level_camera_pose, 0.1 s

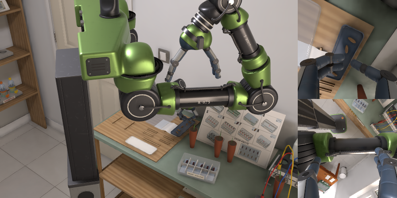R 129 483 895, 0 100 0, 98 0 21, 126, tips 0 -75 146, 12 74 147, -12 74 147. L 228 1220 1683, 0 100 0, 95 0 -32, 12, tips 0 15 129, 12 -14 131, -12 -14 130. Base. Camera 2128, 0 54 84, 100 0 0
R532621474500600500598500521126t500500500i500500500m500500500 L557805671500600500595500468012t500500500i500500500m500500500 B500500500

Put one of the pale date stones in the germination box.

L557806671500600500594500467012t500499500
